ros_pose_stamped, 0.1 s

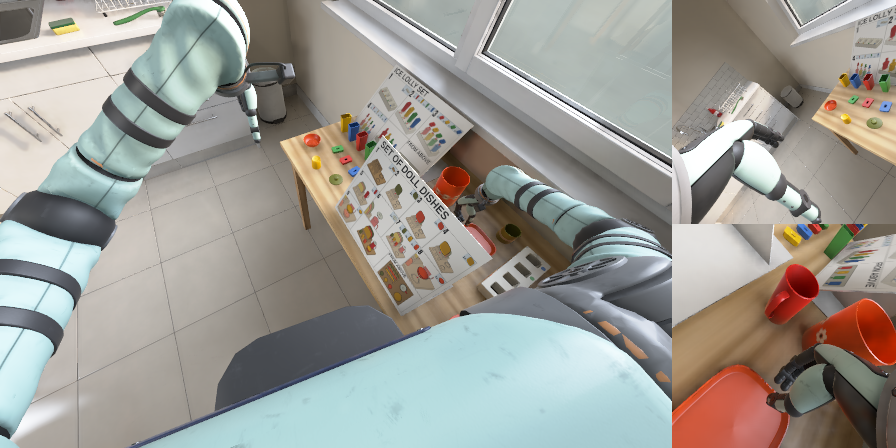R 338 -573 49, -45 -4 -89, 89 8 -45, 13, tips 13 26 104, 17 52 105, 4 52 106. L 522 -13 426, 0 0 -100, -100 0 0, 81, tips 13 10 103, 18 -89 104, 3 -89 105. Base. Camera 85 -26 727, 48 -18 -86, -33 -94 2
right_pose: {position: {x: 0.3381, y: -0.5733, z: 0.0485}, orientation: {x: -0.655, y: -0.719, z: 0.171, w: 0.157}}
right_gripper: {position: 0.0133}
right_thumb: {thumb_x: 0.0126, thumb_y: 0.0263, thumb_z: 0.1044}
right_index: {index_x: 0.0174, index_y: 0.0522, index_z: 0.1048}
right_middle: {middle_x: 0.0036, middle_y: 0.0523, middle_z: 0.1055}
left_pose: {position: {x: 0.5217, y: -0.0127, z: 0.4262}, orientation: {x: 0.707, y: -0.707, z: -0.001, w: 0.000}}
left_gripper: {position: 0.0806}
left_thumb: {thumb_x: 0.0127, thumb_y: 0.0103, thumb_z: 0.1033}
left_index: {index_x: 0.0178, index_y: -0.0890, index_z: 0.1043}
left_middle: {middle_x: 0.0034, middle_y: -0.0895, middle_z: 0.1053}
base: {forward: 0.0000, left: 0.0000, turn_left: 0.000}

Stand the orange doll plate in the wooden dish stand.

right_pose: {position: {x: 0.3399, y: -0.5729, z: 0.0277}, orientation: {x: -0.655, y: -0.719, z: 0.172, w: 0.156}}
right_gripper: {position: 0.0131}
right_thumb: {thumb_x: 0.0130, thumb_y: 0.0256, thumb_z: 0.1044}
right_middle: {middle_x: 0.0036, middle_y: 0.0523, middle_z: 0.1056}
left_pose: {position: {x: 0.5222, y: -0.0128, z: 0.4259}, orientation: {x: 0.707, y: -0.707, z: -0.001, w: 0.000}}
base: {forward: 0.0001, left: 0.0000, turn_left: 0.000}
